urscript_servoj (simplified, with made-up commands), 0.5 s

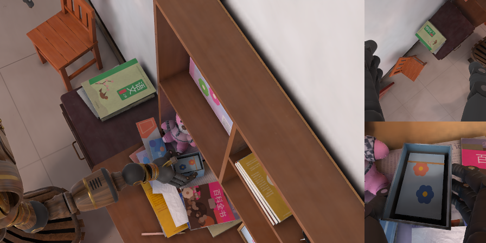R joints 3 -6 87 -10 -35 94, 654 -201 103, 82 -3 -58, -4 -100 0, 69, tips 0 -47 145, 23 42 147, 0 39 147, -23 37 146. L joints 29 108 130 -70 79 -98, 419 373 604, 42 -8 -91, -68 -69 -25, 126, tips 0 76 145, 23 -74 147, 0 -74 147, -23 -74 147. Torso joints 840. Camera 341 -761 1874, 19 37 -91, 90 -43 2
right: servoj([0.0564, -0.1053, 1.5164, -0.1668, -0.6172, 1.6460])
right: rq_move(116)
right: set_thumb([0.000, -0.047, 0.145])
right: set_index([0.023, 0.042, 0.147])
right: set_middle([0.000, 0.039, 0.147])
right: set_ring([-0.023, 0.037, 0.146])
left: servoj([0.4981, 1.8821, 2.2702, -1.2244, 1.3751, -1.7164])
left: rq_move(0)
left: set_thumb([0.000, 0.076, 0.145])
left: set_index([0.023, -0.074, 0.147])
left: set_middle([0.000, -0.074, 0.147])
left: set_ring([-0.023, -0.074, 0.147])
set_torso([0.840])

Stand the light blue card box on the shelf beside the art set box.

right: servoj([0.0253, -0.1133, 1.7160, -0.1266, -0.7827, 1.5868])
right: rq_move(146)
right: set_thumb([0.000, -0.034, 0.144])
right: set_index([0.023, 0.031, 0.146])
right: set_middle([0.000, 0.029, 0.146])
right: set_ring([-0.023, 0.028, 0.145])
left: servoj([0.5015, 1.8773, 2.2713, -1.2266, 1.3801, -1.7145])
